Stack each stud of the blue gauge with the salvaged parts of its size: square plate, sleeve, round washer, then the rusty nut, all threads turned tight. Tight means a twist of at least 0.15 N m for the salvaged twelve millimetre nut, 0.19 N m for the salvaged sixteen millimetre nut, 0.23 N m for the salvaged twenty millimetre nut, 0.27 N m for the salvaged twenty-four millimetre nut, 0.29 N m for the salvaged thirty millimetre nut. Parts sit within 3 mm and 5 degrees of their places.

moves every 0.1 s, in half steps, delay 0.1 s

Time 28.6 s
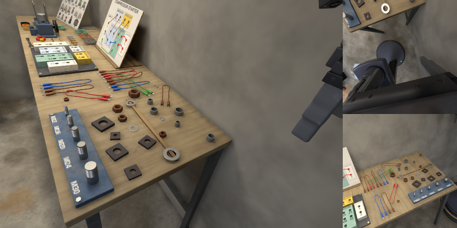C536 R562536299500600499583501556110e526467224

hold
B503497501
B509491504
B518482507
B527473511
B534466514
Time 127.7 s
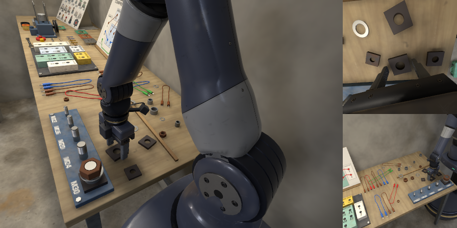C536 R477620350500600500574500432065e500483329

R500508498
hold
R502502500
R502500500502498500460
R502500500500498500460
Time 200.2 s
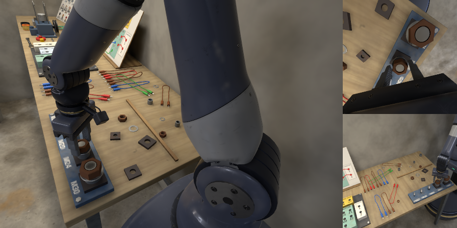C536 R455607340500600500484500401047e498479316

R502498500500420500500
R502498500502400500500
R502498500502392500500
R502500498500388498500
R502500498500390498500
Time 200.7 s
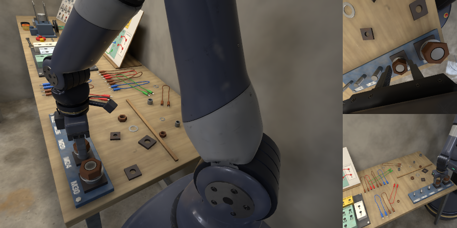C536 R456607340500600500561500421047e498479316

R502498500500390500500
R502498500500388500500
R502500500502390500500
R502500500502390500500
R502498500500390500500
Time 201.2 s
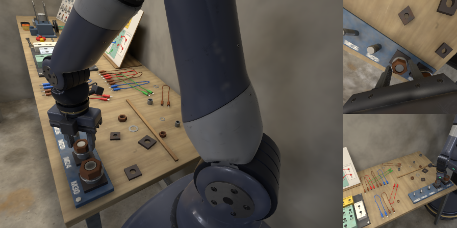C536 R456608340500600501599500512047e498479316

R502498500500388498500
R502500500502390498500
R502500500500390500500
R502498500500390500500
R502498500502388500500
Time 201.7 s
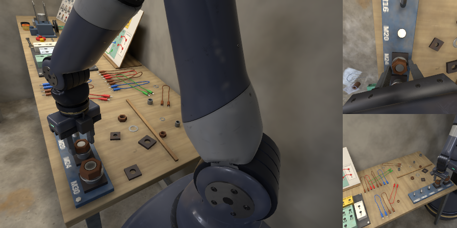C536 R456607340500600500539500592047e498479316

R502500500502390500500
R502500500500390498500
R500498500500390498500
R500498500502390500500
R502500500502390500500
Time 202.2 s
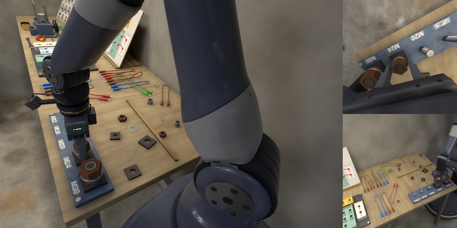C536 R455607340500600500439500580047e498479316

R502500498500390500500
R502498500500392500500
R502498500502392500500
R502498500502406500500
R502500500500426498500
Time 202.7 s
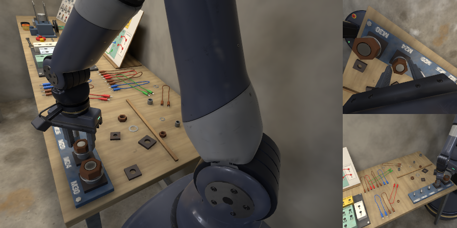C536 R456607340500600500400500490047e498479316

R502500500500458500500
hold
hold
R502498500500502500460
R502498500500500500460
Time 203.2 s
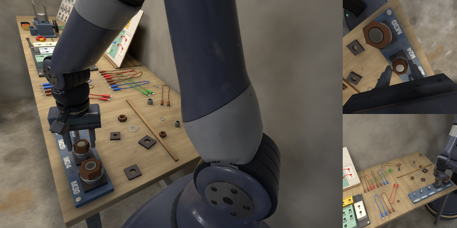C536 R456607340500600500406500465047e498479316

R502498500500500500460
R502500500500500500464
R502500500500508500500
R502500500500542500500
R502500500500578500500
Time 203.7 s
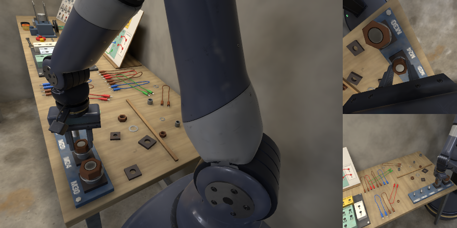C536 R455607340500600500404500471035e498479316

R502500500500598500500
R502500500498604500500
R502500500498608502500
R502500500498608502500
R502500500498608502500
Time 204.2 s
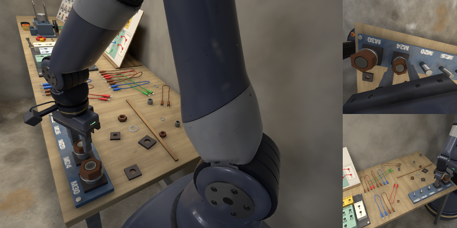C536 R455607340501600501420500561035e498479316

R502500500500608502500
R502500500500608502500
R502500500499608504500
R502500500499606504500
R502500500499608504500
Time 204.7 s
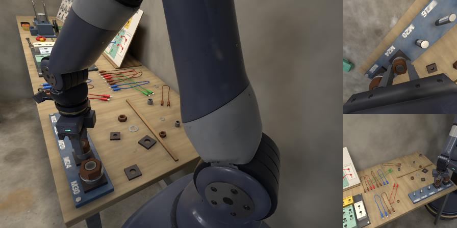C536 R455608340501600500510500600035e498479316

R502500500500610502500
R502500500500610502500
R502500500500610502500
R502500500500608502500
R502500500499608504500
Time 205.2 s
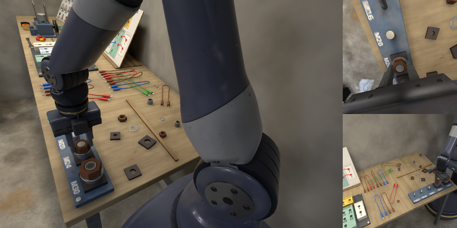C536 R455608340501600500590499543035e498479316

R502500500499608504500
R502500500499610504500
R502500500499610504500
R502500500499610504500
R502500500499608504500
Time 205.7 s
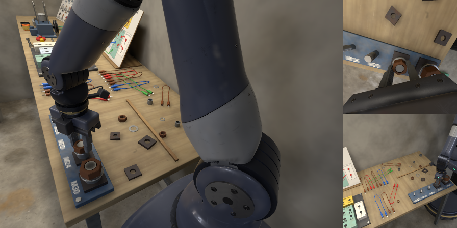C536 R455608340501600500584499445035e497480317

R502500500500592502500
R502500500502576502500
R502500500502564502500
R502500500502556502500
R502500500502554502500
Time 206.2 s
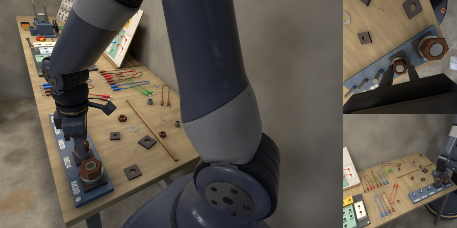C536 R455608340501600500523500403035e497480317

R502500500502550502500
R502500500502532502500
hold
hold
R502500500500508500512
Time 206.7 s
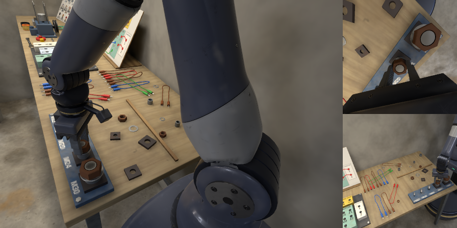C536 R455608340500600500498500400035e498479317

hold
hold
R502498500
hold
hold
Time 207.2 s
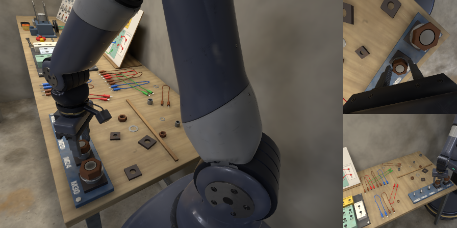C536 R456608340500600500495500400047e498479317

hold
R502492500
R502482500
R506468503
R513460506500498502500
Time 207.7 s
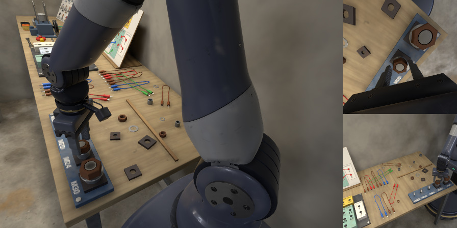C536 R456604340500600500495500400047e500478315

R532468515500490500500
R551482526500478500513
R564496534500470500500
R569506537500466500500
R571514537502464498500
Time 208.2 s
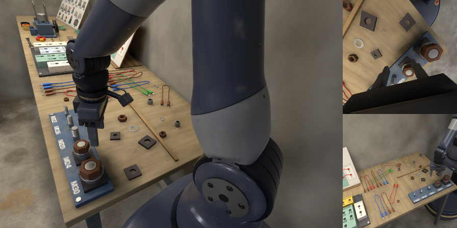C536 R469600347500600500516500401060e510474316

R571518537502464498500
R571518537500464498500
R571520537500462500500
R569522537502462500500
R568526535502464498500
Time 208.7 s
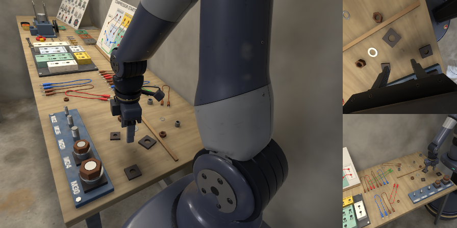C536 R488606357499600500548500413060e515474323

R560528531500464498500
R552532528500462498500
R535532520502462498500
R521530511502466498500
R510522503500476500500
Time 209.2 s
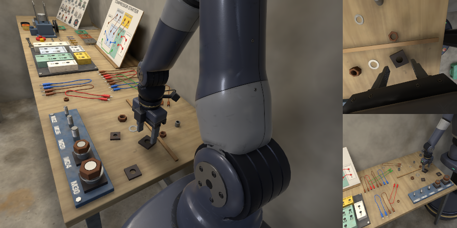C536 R500614363500600500575500434060e516478333

R504516501500486500500
R502508500500492500500
hold
hold
hold
R500500500500498500500
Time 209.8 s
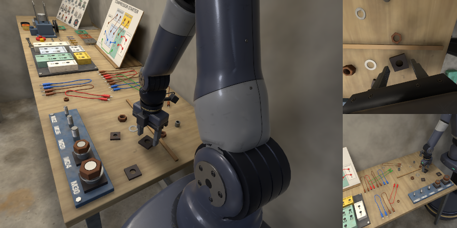C536 R500617364500600500580500440060e516480335

R502506502500494500500
R502508502500492500500
R502508502
R502508500
R502508500
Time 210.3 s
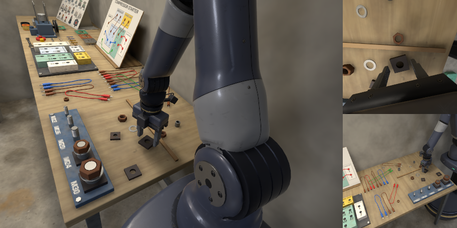C536 R500619364500600500582500443060e515481337

R500508498
R500508500
R502508500
R502508500
R500506498
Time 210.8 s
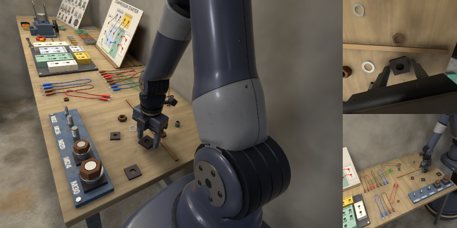C536 R500621364500600500582500443060e514483339

hold
hold
R502500500500500500460
R502500500500500500460
R500498500502500500460
R500498498502500500460
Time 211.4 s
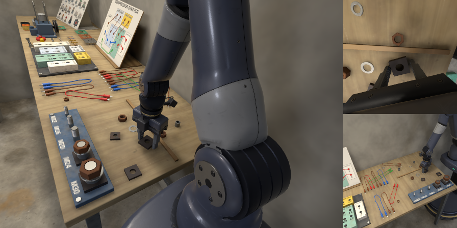C536 R500622364500600500582500443046e514483340

R502500498500500500490
R502500500500500500490
R500498500500500500490
R500498500
hold
hold
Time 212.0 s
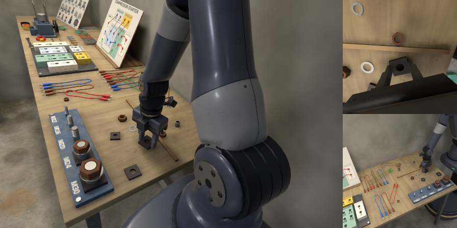C536 R500622364500600500582500443045e514483339

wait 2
R500484500
R494468499
R467454493500506500500
R435448490500510500500
R411452486500514500500
R401460485500516502500
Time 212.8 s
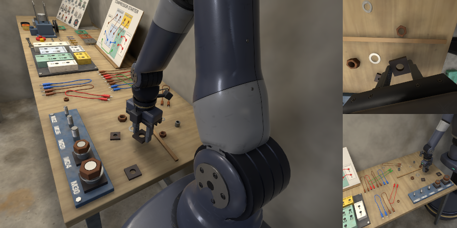C536 R490611363501600501579500439045e512478329

R395466484498518502500
R395468484498518502500
R393468484500518502500
R397470484500516502500
R401480485500516502500
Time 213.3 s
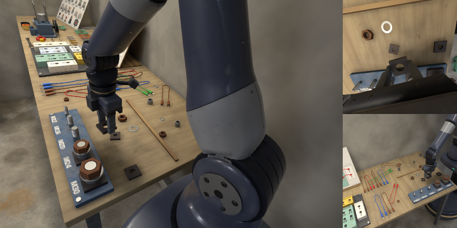C536 R462603359500600501568500426045e502479323

R409490488500516502500
R436504492500514502500
R468516495500512502500
R490514498
R500508500500502500500
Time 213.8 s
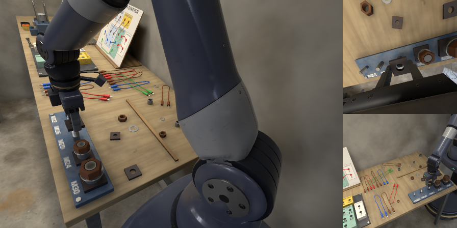C536 R444603356500600500558500418045e494484323

hold
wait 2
R502498500
R502500500
R500504500
R502506500
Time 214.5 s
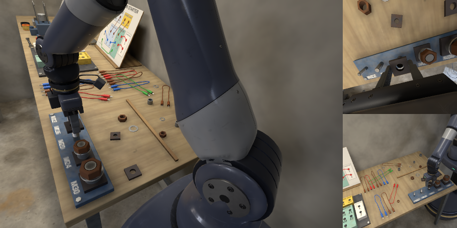C536 R444604356500600500558500418045e493485324

R502508498
R502508498
R502510500
R502510500
R502508500
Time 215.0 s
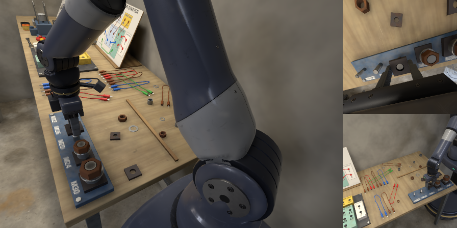C536 R444607356500600500558500418045e492486325

R502508498
R502510498
R502510500
R502508500
R502508500
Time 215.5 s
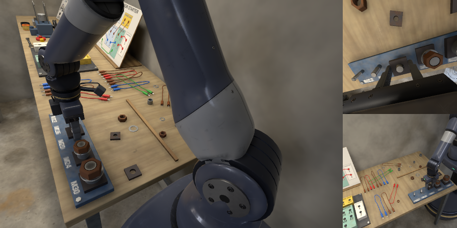C536 R444610356500600500558500418045e490487326

R502508498
R502508500
R502508500
R502508500
R502510498
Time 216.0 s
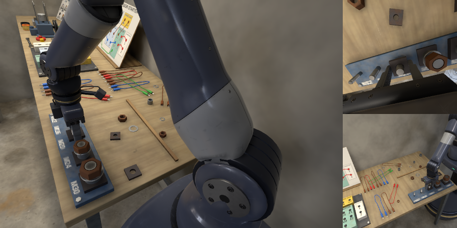C536 R444613356500600500558500418045e489489327

R502510498
R502508500
R502508500
R502508500
R502508500
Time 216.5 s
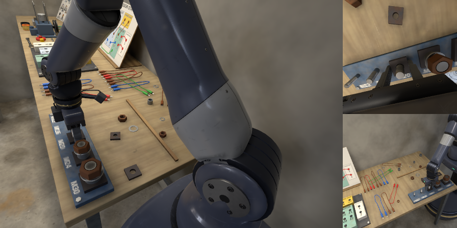C536 R444616356500600500558500418045e487490328

R502506500
hold
hold
R502498498
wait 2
R502498500500500500510
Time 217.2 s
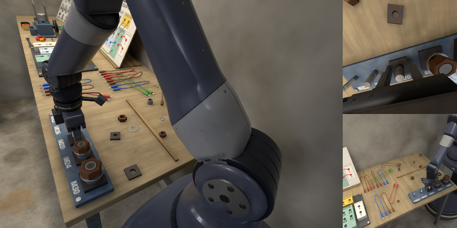C536 R444618356500600500558500418045e487491328

hold
hold
hold
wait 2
R502484498
R502464498
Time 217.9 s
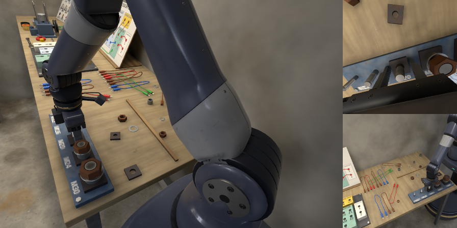C536 R444616356500600500558500418055e487490328

R504440501
R510428502
R540440506500498500500
R571464511500496500488
R595484516500494500500
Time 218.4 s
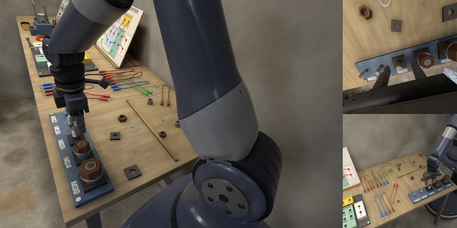C536 R452602358500600500559500419055e499481323

R608496521500494500500
R614504521500494500500
R614506521500494500500
R614506519500494498500
R612506519500494498500
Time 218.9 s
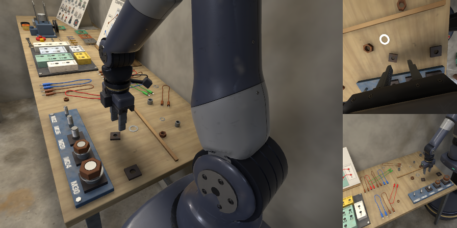C536 R482603363499600500563500423043e514475324

R614506521500494498500
R614508521500492498500
R612508519502492498500
R614508519502494498500
R614506521500494498500
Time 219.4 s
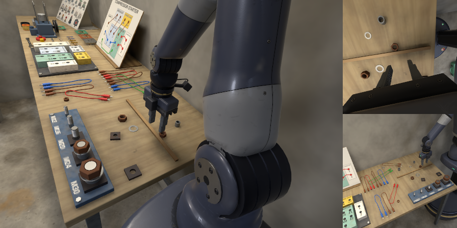C536 R512605368499600500568501427043e527473327

R616506522500494498500
R612506521500494498500
R614508521500492498500
R614510521501492496500
R610512521501494496500
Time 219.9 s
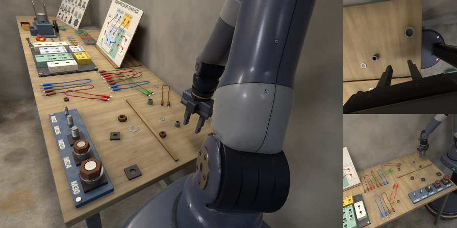C536 R543607374499600500573501431043e541475331

R594518518500494498500
R577526514500494498500
R545528509500494498500
R519524505
R504514503
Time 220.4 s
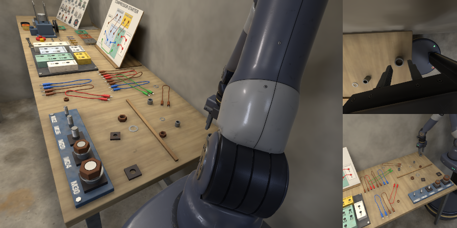C536 R559613377499600500576500435043e550479339

hold
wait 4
R498500500
hold
hold
hold
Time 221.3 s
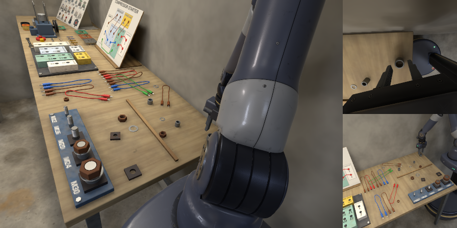C536 R559614377500600500576500435043e550479339

R498502500
R496506499
R496510499
R498510500
R500510500
R500510498
